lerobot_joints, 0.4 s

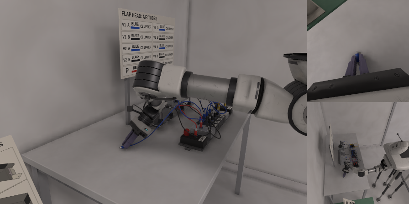R joints -14 98 119 89 114 89 -133, 825 -111 866, 39 54 -75, 81 -59 0, 10. Torso joints 684. Base. Camera 310 542 1300, 48 -83 -28, -86 -51 1
{"j1.pos": -14.1, "j2.pos": 97.7, "j3.pos": 118.5, "j4.pos": 88.5, "j5.pos": 113.9, "j6.pos": 88.9, "j7.pos": -133.1, "grip.pos": 9, "t1.pos": 684.3, "forward.pos": 0.0, "left.pos": 0.0, "turn_left.pos": 0.0}

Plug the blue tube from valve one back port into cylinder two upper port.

{"j1.pos": -15.4, "j2.pos": 100.7, "j3.pos": 116.3, "j4.pos": 90.4, "j5.pos": 111.6, "j6.pos": 90.6, "j7.pos": -131.7, "grip.pos": 0, "t1.pos": 684.4, "forward.pos": -0.1, "left.pos": -0.2, "turn_left.pos": 0.0}
